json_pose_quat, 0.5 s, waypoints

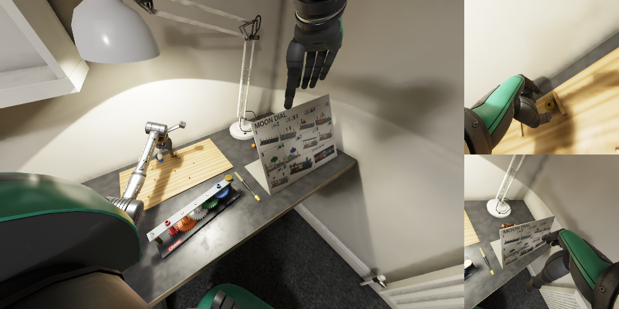R 489 86 424, 0 0 -100, 100 0 0, 96, tips 15 -12 123, 21 106 124, 4 106 125, -13 107 122, -28 104 102. L 495 627 49, -1 -1 -100, -51 -86 1, 24, tips 15 -20 124, 15 -74 126, 6 -43 74, -10 -40 66, -21 -39 59. Base. Camera 132 41 559, 63 38 -68, 47 -88 -6
{"right": {"position": [0.489, 0.086, 0.424], "rotation": [0.001, -0.707, -0.707, 0.002], "gripper": 0.096, "thumb": [0.015, -0.012, 0.123], "index": [0.021, 0.106, 0.124], "middle": [0.004, 0.106, 0.125], "ring": [-0.013, 0.107, 0.122], "little": [-0.028, 0.104, 0.102]}, "left": {"position": [0.495, 0.627, 0.049], "rotation": [0.005, 0.964, -0.265, -0.001], "gripper": 0.024, "thumb": [0.015, -0.020, 0.124], "index": [0.015, -0.074, 0.126], "middle": [0.006, -0.043, 0.074], "ring": [-0.010, -0.040, 0.066], "little": [-0.021, -0.039, 0.059]}, "base": [0.000, 0.000, 0.000]}

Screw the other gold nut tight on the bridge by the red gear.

{"right": {"position": [0.489, 0.085, 0.424], "rotation": [0.000, -0.707, -0.707, 0.000]}, "left": {"position": [0.496, 0.627, 0.027], "gripper": 0.011, "thumb": [0.015, -0.028, 0.124], "index": [0.015, -0.064, 0.126], "middle": [0.006, -0.043, 0.073], "ring": [-0.010, -0.040, 0.065], "little": [-0.021, -0.039, 0.058]}}
